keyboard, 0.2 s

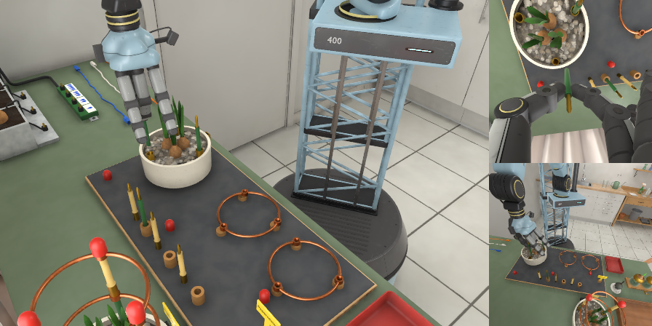R -222 453 756, 3 100 -5, 46 -5 -88, 3, tips 0 -18 175, 30 107 171, 0 8 178, -30 102 174. Camera 684, -1 62 78, 100 1 0

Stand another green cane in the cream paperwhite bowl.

> a6 f8 w19 e3 x3
